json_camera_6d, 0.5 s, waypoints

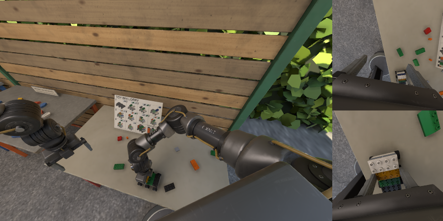R -118 394 667, 0 71 70, 27 -67 69, 63. L -419 222 519, 0 72 69, 63 -54 56, 110. Base. Camera 815, 0 -72 -70
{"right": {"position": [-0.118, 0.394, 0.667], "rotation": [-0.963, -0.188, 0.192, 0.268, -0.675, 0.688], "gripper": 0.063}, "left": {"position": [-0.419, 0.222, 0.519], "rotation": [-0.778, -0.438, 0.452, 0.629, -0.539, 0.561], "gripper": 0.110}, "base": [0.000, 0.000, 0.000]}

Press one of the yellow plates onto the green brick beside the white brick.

{"right": {"position": [-0.120, 0.402, 0.673], "rotation": [-0.963, -0.188, 0.191, 0.268, -0.675, 0.688], "gripper": 0.052}, "left": {"position": [-0.419, 0.222, 0.519], "rotation": [-0.778, -0.438, 0.451, 0.629, -0.538, 0.561], "gripper": 0.110}, "base": [0.000, 0.000, 0.000]}
